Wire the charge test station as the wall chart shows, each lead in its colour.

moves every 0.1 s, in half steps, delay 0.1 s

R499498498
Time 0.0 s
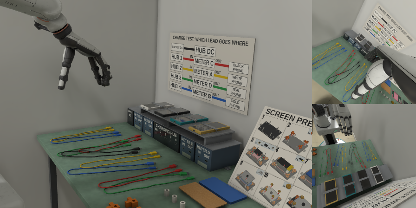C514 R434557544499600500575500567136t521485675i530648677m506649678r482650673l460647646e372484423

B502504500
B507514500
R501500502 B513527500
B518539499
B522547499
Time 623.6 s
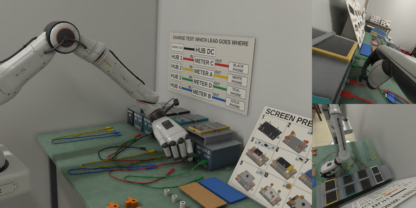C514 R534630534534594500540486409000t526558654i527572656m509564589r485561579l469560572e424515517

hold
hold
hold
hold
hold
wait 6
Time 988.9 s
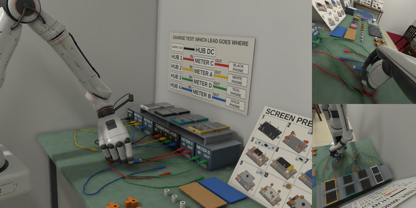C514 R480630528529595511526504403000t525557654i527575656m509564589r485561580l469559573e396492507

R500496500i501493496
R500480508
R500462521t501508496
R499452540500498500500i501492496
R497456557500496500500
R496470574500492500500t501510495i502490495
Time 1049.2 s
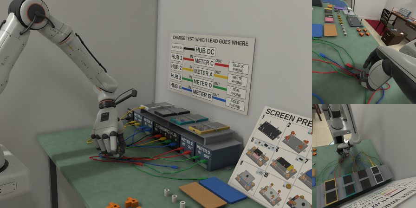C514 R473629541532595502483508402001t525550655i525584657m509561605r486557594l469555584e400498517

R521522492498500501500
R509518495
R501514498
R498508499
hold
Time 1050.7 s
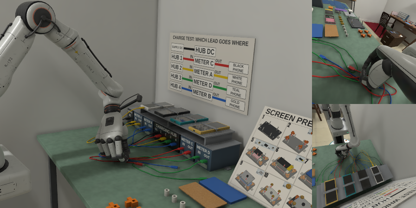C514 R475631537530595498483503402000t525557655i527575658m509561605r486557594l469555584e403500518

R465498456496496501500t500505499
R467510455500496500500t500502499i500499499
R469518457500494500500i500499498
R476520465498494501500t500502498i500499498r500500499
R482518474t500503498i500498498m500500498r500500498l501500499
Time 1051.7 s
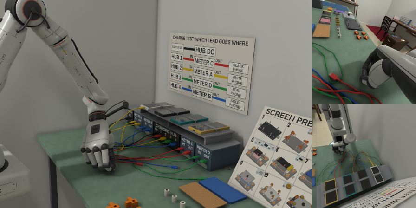C514 R465635523531595497489500401000t524558655i526575657m509562599r486557589l470556580e398495513

Rm500500498
Rl500500499
R499500498t500502499i500498499
hold
Rt500501499
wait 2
Rt500500499i500499499m500500501
Rt500496500i500504500m500500503r500500503l501500502
Rt500491500i499509500m500500507r500498504l500500504
Rt500491500i499510500m500500508r500498505
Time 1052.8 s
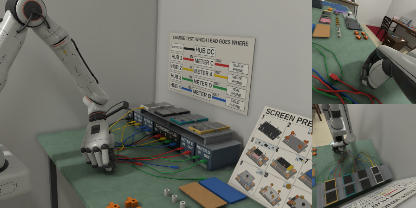C514 R465635523530595497489500401000t524555654i527578657m509562599r486558588l470557579e398495513

Rt500494500m500499504r500500503
Rm500500502r500500503l500499502
R499492498r500501502
R499480498t500501500
R499468498l501499501
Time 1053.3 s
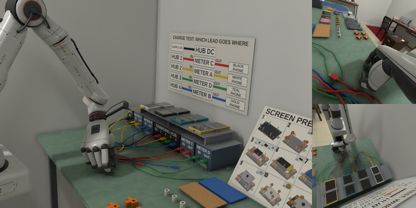C514 R465635523530595497489500401005t524548654i526586657m509562605r486556593l469556583e398495512

R500462500
R499472498
R499486498
hold
R500500500
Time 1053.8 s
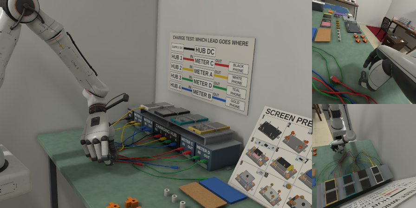C514 R465628523530595497489500401004t524549654i526586657m509562605r486557593l470555584e394492509

hold
hold
R521502523508502500500t500501500
R543504548516506500500t501502499i500499499m500500499
R549504557518508499500t500501500i499500500m499500500
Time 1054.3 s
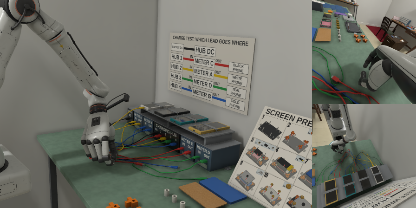C514 R467628525531595499489503401004t524549654i526586657m509562605r486557594l470555584e395493509

R544506554518506499500t500502499i500499499m500500499
R535514542516504498500t501506497i501494497m500500496r500500496l500501497
R524522526510502499500t501511495i502490494m500500495l501501496
R512524513506502500500i501492496m500500495r500500496
R503520503504500499500t499495503i499506503m500500504r499500503l500499503
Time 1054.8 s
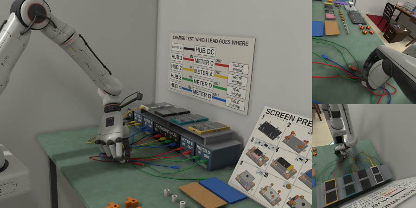C514 R478632538531594510483516403000t525556651i526581653m509562601r486557591l470556582e402498514

R498512499t499491505i498508505m500499505r500500503l500500503
Rm500500503r500500503l500500503
R499498498i500501501m500501502r500500501
hold
Ri500499500
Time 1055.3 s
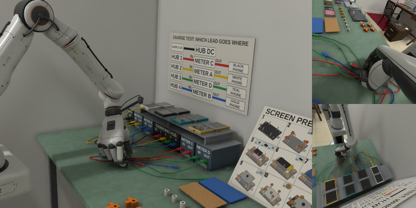C514 R478635539532594511483517403002t524550655i526585656m509562605r486557593l470556584e403499515

R499500498
Ri500498500
R499502498
Ri500498501
R499498498
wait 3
R500500500
hold
Rt500502500i500496500
Rt500505500i500494500
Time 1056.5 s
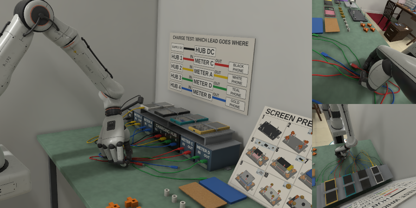C514 R478635539532594511483517403001t524550655i526583657m509562606r486557593l470556584e404499515

Ri501494500
R499500498t500504500i501494500
Rt500504500i501494499
R498490499498500501500t500504500i501495499
R498480499496500501500t500504500i500496499
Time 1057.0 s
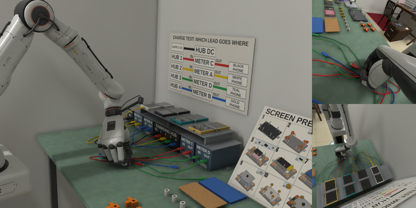C514 R478635539532594511483517403000t524556655i527575658m509562606r486557593l470556584e403499515

R495474497488500501500t500505499
R495474495482500501500t501507496i501492495m500500498r500501499l500500499
R495486497487500499500t502514492i503485491m500499495r500500496l500500496
R498496499t503520488i504480486l501501496
Ri504481487m500500495r500500496l501501496
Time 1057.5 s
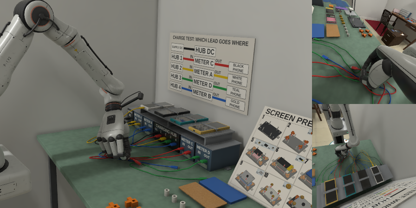C514 R477630538531595502483507402000t525557655i527574658m509562602r486557591l469556582e403499517

Rm500500495r500500496l501501497
Rr500501496l501501497
Rm500500496r500501496l500501497
Rm500500496r500501496l500501497
Rm500500496r499501496l500501497
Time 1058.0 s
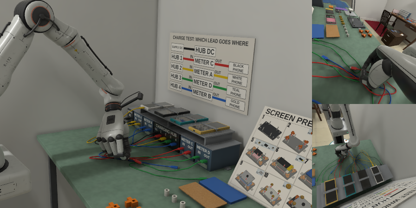C514 R477630538531595502483507402000t524557655i527574658m510562596r486558585l470558577e403499517

R493498491498500501500m500500496r499501496l500501497
R484498480496500501500m500501497r499501497l500501497
R472500468492500500500m500501497r500502498
R465502458490500501500m500502498
R463508456492502500500r500502499
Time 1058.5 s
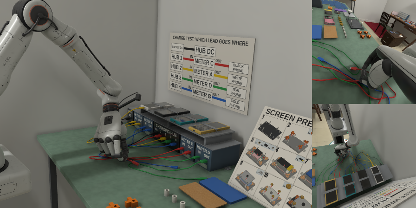C514 R474630534531595498483504402000t524557655i526574658m510563590r486559580l469559572e402498516

R468514459
R474518466498500501500
R477518471
R484514482t503517490i504484489m499500501r500500501l500500501
Rt501507495i501494494m499500503r500500504l500500504
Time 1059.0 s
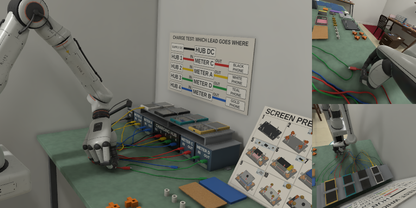C514 R466634524531595495483500402000t524557655i526574658m510564589r486561579l469559572e399496514

Rt500496499i499506498m500498509r500497512l501497509
R499498498t500492499i499510499m500498514r500499508l501496510
Rt500491500i499510500r500499504
Rt500494501i499506501m499500507r500500503l501499504
Rt500498500i500501500m500500503
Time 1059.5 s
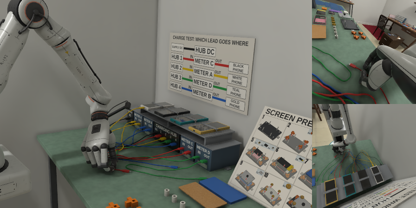C514 R465635523530595494482500402000t524551654i526583656m509561602r486559589l469555583e400496514

hold
R499492498t500501500r500499502
R499480498
R499468498
R498462499
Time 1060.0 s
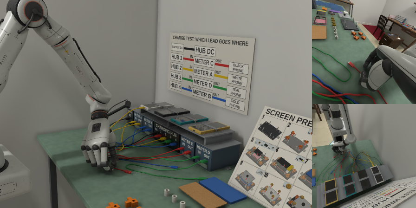C514 R465633523530595495482500402003t524549654i526585657m509561605r486557593l470555585e399495513

R498472499
R499488498
hold
hold
hold
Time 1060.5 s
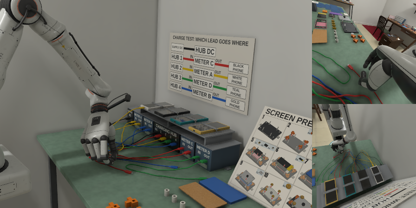C514 R465628523530595495482500402002t524549655i526585657m509561605r486557593l470555585e396493510

R514504498502514501500t500501499i500499499
R528510496503528503500t500503499i500496499m500500497r500500498l500501498
R536514494503534503500t500501500i500499500m500501500r500500501l500501500
R532514495505534503500t500502499i500498499m500500498r500500499l500500499
R529518494505530503500t500499501i500501501m499500502r500500502l500499501
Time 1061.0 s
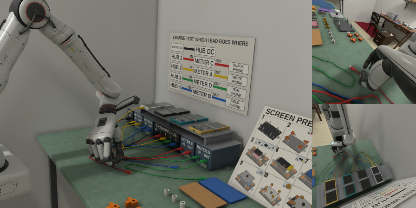C514 R470630522527596491466501406000t524551654i526582656m509561603r486557592l470556583e403497512

R524520495503524503500
R512522497502512501500t500498501
R503520497
hold
R498502499
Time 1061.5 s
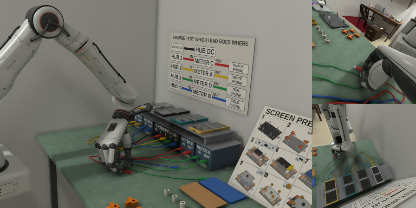C514 R475636521523597489449502414001t524550655i526584657m508561605r486557594l469555584e412503515

hold
hold
R500500500
R502500501t500503500i500497500
Rt500505500i500495500
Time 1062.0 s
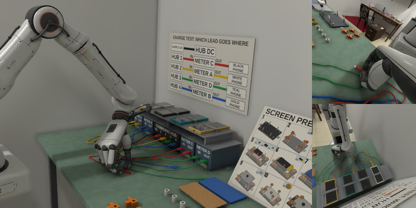C514 R475636522523597489450503414000t524550655i526583657m508561605r486557594l469555584e412504515

Rt500505500i500495500
Rt500504500i500495500
Rt500503500i501495500
Rt500503500i501495500m500501501
Rt500504500i501495499
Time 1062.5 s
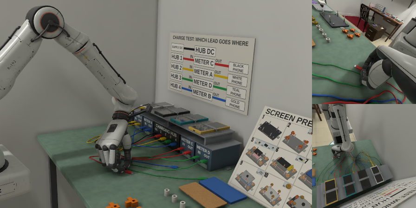C514 R475636522524597489450503414000t525556655i527577657m508561605r486557594l469555584e412504515

Ri500495499
Rt499504500i500495499
Rt500503498i500496498m500500499r500500499
Rt501511494i502489493m500500496r500500496l501501497
Rt503517490i504482489m500500495l501501496
Rt503519489i504481488m500500495r500500496
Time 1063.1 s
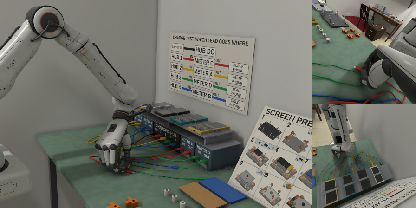C514 R475636522524597489450503414000t524557655i526575657m509562603r486557592l470556583e412504515

Rm500500495r500500496l501501496
Rm500500496r500500496
R498492499m500500496r500500496l501501497
R498480499499500498500m500500496r499501496l500501497
R496470499496500493500t502517490i503484489m500500496r499501496l500501497
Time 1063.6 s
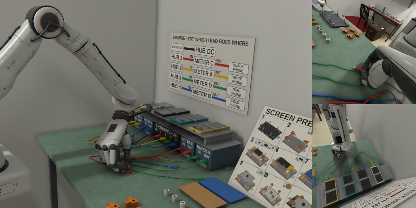C514 R475635522523597489450502414000t525557655i527574657m509562596r486557586l470557578e412503515

R494468502495502491500t501513493i502488492m500500496r500501496l500501497
R496478501t501510495i502490494m500500496r500501496l500501497
R499492498498500499500t501509496i502491495m500501496l500501497
Rt501509495m500502498r499502498
Rm500502499
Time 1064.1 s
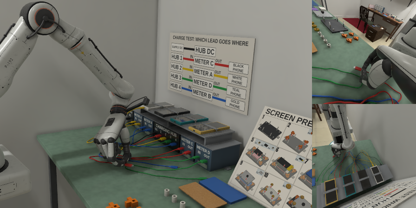C514 R475630522528595487450503414000t525557655i527574658m509562590r486558580l469559573e408501514

Rr499502499
R498498501r500502499
R494490510500494500500
R489480522500488500500r500501500
R484468533500482500500
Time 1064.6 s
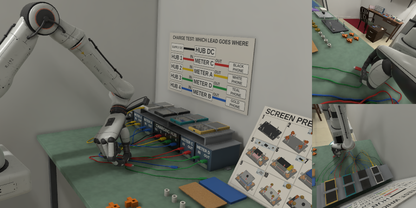C514 R474629523528595487451502413000t525557655i527574658m509564589r486561579l469559572e408501514

R483462542500476500500t501511494i502489493
R484460552500470500500t501513493i502487492
R488462560500466500500t502515492i503486491
R494466562500466500500t502517491i503484490
R497472563502468499500t503518490i504483489
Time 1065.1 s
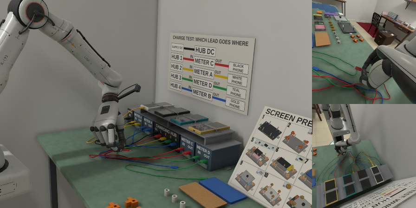C514 R471619536530595494474502403000t524557655i526574658m509564589r486561579l469559572e398496515

R499474563502468499500t503519489i504482488
R501474562500466500500
R503474563500466500500t502514492i503486491m500500499r499501499l500501500
R503474563502466499500t502513493i503487492
R509474562502468499500t501510495i502490494
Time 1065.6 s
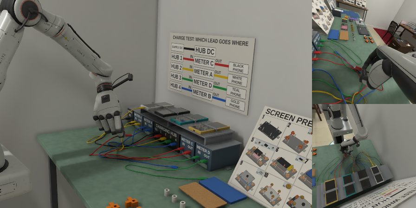C514 R471612555530595503506502400000t525558655i527574658m509564589r486561579l469559572e393495517

R513476563502470499500t500511494i500489493
R523478566502470499500t500513493i500487492m500500501
R530478569502472499500t501511494i502489493
R532482564502476499500t501513493i502487492
R533484557502478499500t500515492i500486491l501499501
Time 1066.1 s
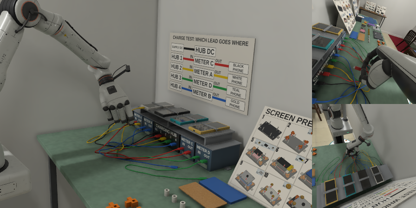C514 R477606576527595513536502407000t526557655i528574658m509564589r485562579l468560572e392497521

R529486546501482498500t502517490i503484489
R523488537501486498500t502518489i504482488
R512494521502492499500t502519489i504481488
R506496507502496499500t502516491i503484490
Rt502514492i503486491
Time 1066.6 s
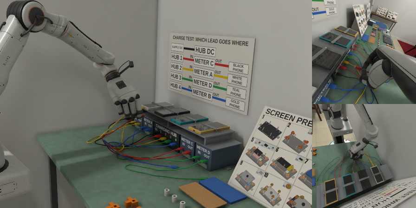C514 R482604586525595516548502412000t525558655i527574658m509564589r485562579l469559572e394499524

R499498496t500509495i501490494m500500499r500500499l500500499
hold
R499498498502500499500l501500500
Rt501510495m500500501r500500501
hold
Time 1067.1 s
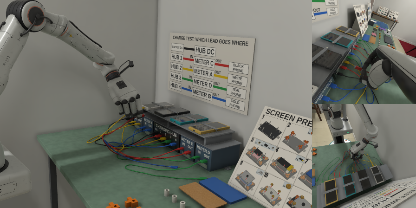C514 R483603587526595517548503413000t525557655i526574658m509564588r485562578l468559571e394499524

hold
hold
R511498503
R522498512
R530500519
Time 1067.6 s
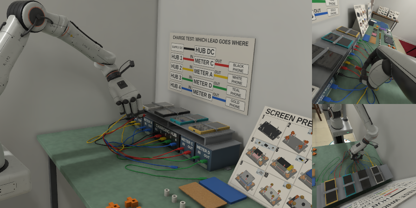C514 R485603588526595517548503412000t525557655i526574658m509564589r485561579l469559572e396500525

R533500520t501511494
R535500519
R532498518t502512493i503488492
R527498515t502514492i503486491
R520498511501500498500t502516491i503484490
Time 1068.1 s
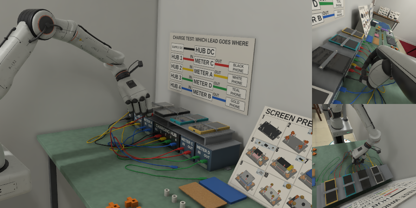C514 R494604594525595517548503412000t526557655i529574658m509564589r485561579l469559572e401507530

R510498506t500515492i501485491
R502498499t500513493i501487492m500500499r500500499
Rt500510495i501491494
hold
hold
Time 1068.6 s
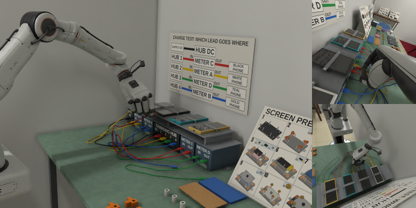C514 R495604595526595517548503412000t525557655i526575658m509564588r486561579l469559572e402508531

Ri502490494m500500501
hold
hold
hold
hold
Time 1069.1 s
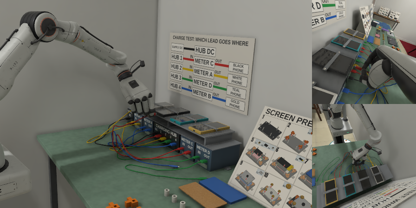C514 R495604595526595517548503412000t525557655i526575658m509564589r486561579l469559572e402507531

hold
hold
hold
hold
hold
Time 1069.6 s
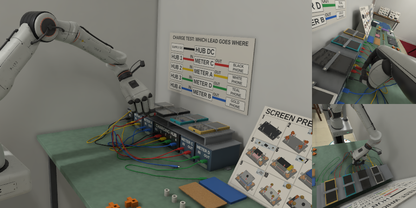C514 R495604595526595517548503412000t525557655i526575658m509564589r486561579l469559572e402507531

hold
hold
hold
hold
hold
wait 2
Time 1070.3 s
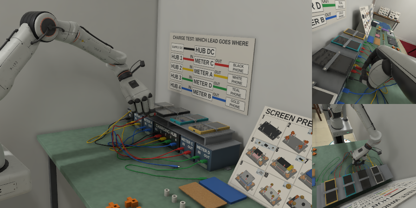C514 R495604595526595517548503412000t525557655i526575658m509564589r486561579l469559572e402507531

hold
hold
hold
hold
hold
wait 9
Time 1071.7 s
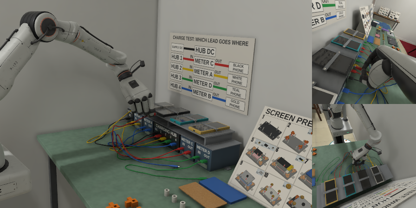C514 R495604595526595517548503412000t525557655i526575658m509564589r486561579l469559572e402507531

hold
hold
R499500502491502490500
R498502507482504480500
R496506509478504475500i502489494
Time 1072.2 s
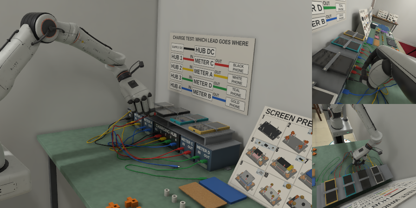C514 R496604595533594511547494412000t525557655i526575658m509564589r486561579l469559572e401510534

R498506507478504475500t502512493i503487492
R498506507478504473500t502514492i503486491
R498506507478504473500t502516491i503484490
R498506509480504474500t501518490i501483489
R500506506481504476500t502520489i503481488
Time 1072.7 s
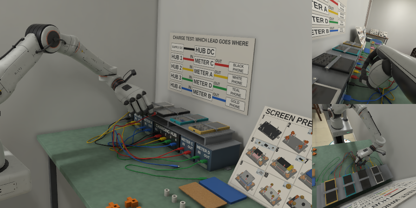C514 R496605596554584491539466415000t525558655i526574657m509564589r486561579l469559572e401520545

R499504502487504483500
R499502498496502493500
Rt502518490i504483489
R499498498t502513493i503487492m500500499
Rt501510495i502490494
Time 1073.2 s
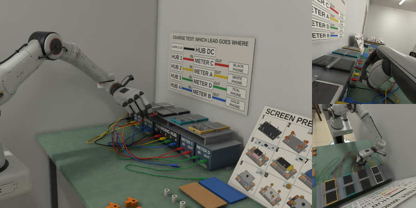C514 R497606597559579486535458416000t525558655i526574658m509564589r486561579l469559572e401525548

R499498498
hold
hold
Rm500500501
hold
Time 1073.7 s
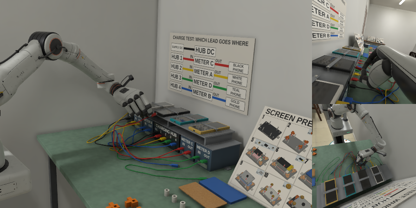C514 R496606597559579486535458416000t525558656i526574658m509564588r486561579l469559572e401525548

hold
hold
hold
hold
hold
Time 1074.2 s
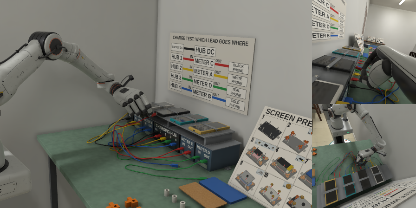C514 R496606597559579486535458416000t525558656i526575658m509564589r486561579l469559572e401525548

hold
hold
hold
hold
hold
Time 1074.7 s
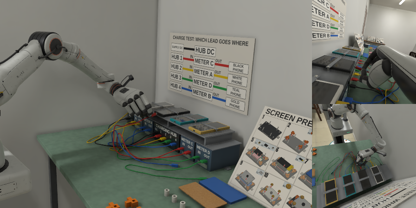C514 R496606597559579486535458416000t525558656i526575658m509564589r486561579l469559572e401525548

hold
R501498496512500507500
R500496494525500514500
R502494493528500517500t501511494i502489493
R500494494528500519500t502513493i503487492
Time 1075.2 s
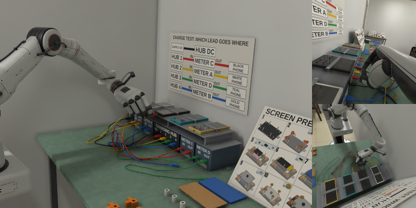C514 R496606597554584495537471412000t525558656i526574658m509564589r486561579l469559572e401521545

R501496496528500519500t502514492i503486491
R500494494528500519500t502516491i503484490
R500496494528498519500t500518489i501483488
R500496494530498519500t501516491i502484490
R500496494528500519500t502518490i503483489
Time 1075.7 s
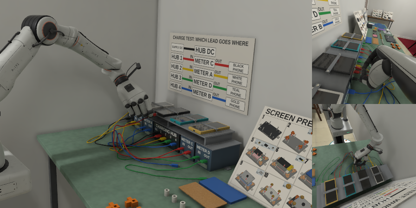C514 R496606598540590519540501408000t525558656i526574658m509564589r486561579l469559572e401511535

R502496493528500519500t503519488i504481487
R502496493528498519500
R500496492528498519500
R500496492528498519500
R500498494528500519500
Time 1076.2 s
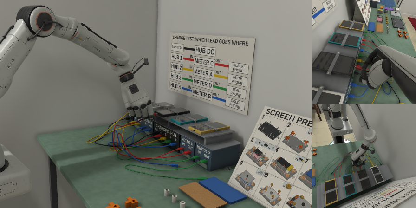C514 R495605598525587543537532413000t525558656i527574658m509564589r486561579l469559572e401503525

R500498494528500519500
R500498494528498519500
R500498494528498517500
R500500494525498516500
R500500494518498512500
